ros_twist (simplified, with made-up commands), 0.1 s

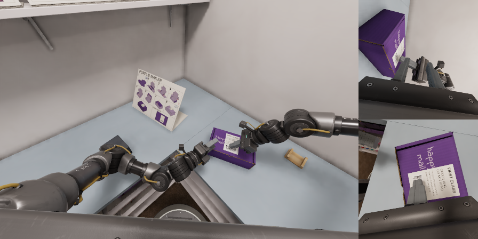R 462 -260 98, 16 47 -87, 94 -33 0, 0. L 433 -146 159, 64 -77 -9, 5 -7 100, 40. Base. Head 3 48. Camera 128 4 662, 67 3 -74, 5 -100 0

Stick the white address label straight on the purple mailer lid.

right_twist: {linear: {x: -0.004, y: 0.000, z: -0.041}, angular: {x: 0.00, y: 0.00, z: 0.00}}
right_gripper: {position: 0.000}
left_twist: {linear: {x: 0.000, y: 0.000, z: 0.000}, angular: {x: 0.00, y: 0.00, z: 0.00}}
left_gripper: {position: 0.040}
cmd_vel: {linear: {x: 0.000, y: 0.000}, angular: {z: 0.00}}
head: {pan: 0.00, tilt: 0.00}
